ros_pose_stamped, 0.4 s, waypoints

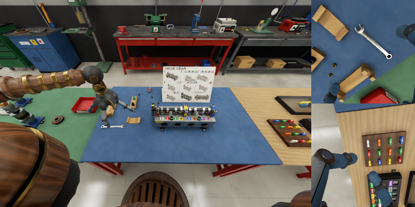R 500 -795 257, 0 0 -100, 74 -67 0, 39, tips 0 -29 179, 145 0 158, 0 29 178, -140 0 163. L 464 361 143, 0 0 -100, -99 -17 0, 167, tips 0 93 179, 146 0 158, 0 -93 179, -146 0 157. Base. Head 10 48. Camera 112 12 690, 65 12 -75, 18 -98 0
right_pose: {position: {x: 0.5002, y: -0.7955, z: 0.2571}, orientation: {x: -0.914, y: -0.407, z: 0.000, w: 0.000}}
right_gripper: {position: 0.0390}
right_thumb: {thumb_x: 0.0000, thumb_y: -0.0292, thumb_z: 0.1789}
right_index: {index_x: 0.1453, index_y: 0.0000, index_z: 0.1578}
right_middle: {middle_x: 0.0001, middle_y: 0.0294, middle_z: 0.1784}
right_ring: {ring_x: -0.1399, ring_y: 0.0000, ring_z: 0.1629}
left_pose: {position: {x: 0.4644, y: 0.3608, z: 0.1435}, orientation: {x: 0.764, y: -0.645, z: -0.001, w: 0.000}}
left_gripper: {position: 0.1666}
left_thumb: {thumb_x: 0.0000, thumb_y: 0.0931, thumb_z: 0.1789}
left_index: {index_x: 0.1460, index_y: -0.0001, index_z: 0.1576}
left_middle: {middle_x: -0.0003, middle_y: -0.0931, middle_z: 0.1788}
left_ring: {ring_x: -0.1461, ring_y: 0.0002, ring_z: 0.1574}
base: {forward: 0.0000, left: 0.0000, turn_left: 0.000}
head: {pan: 0.176, tilt: 0.841}

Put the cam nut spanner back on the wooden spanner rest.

right_pose: {position: {x: 0.5002, y: -0.7954, z: 0.2572}, orientation: {x: -0.914, y: -0.407, z: 0.001, w: 0.000}}
right_gripper: {position: 0.0387}
right_thumb: {thumb_x: 0.0000, thumb_y: -0.0291, thumb_z: 0.1789}
right_index: {index_x: 0.1451, index_y: 0.0000, index_z: 0.1580}
right_middle: {middle_x: 0.0001, middle_y: 0.0289, middle_z: 0.1783}
right_ring: {ring_x: -0.1455, ring_y: 0.0000, ring_z: 0.1572}
left_pose: {position: {x: 0.4574, y: 0.3665, z: 0.1279}, orientation: {x: 0.767, y: -0.642, z: -0.001, w: 0.000}}
left_gripper: {position: 0.1385}
left_thumb: {thumb_x: 0.0000, thumb_y: 0.0828, thumb_z: 0.1790}
left_index: {index_x: 0.1459, index_y: -0.0001, index_z: 0.1577}
left_middle: {middle_x: -0.0003, middle_y: -0.0732, middle_z: 0.1789}
left_ring: {ring_x: -0.1463, ring_y: 0.0002, ring_z: 0.1578}
base: {forward: 0.0002, left: 0.0000, turn_left: 0.000}
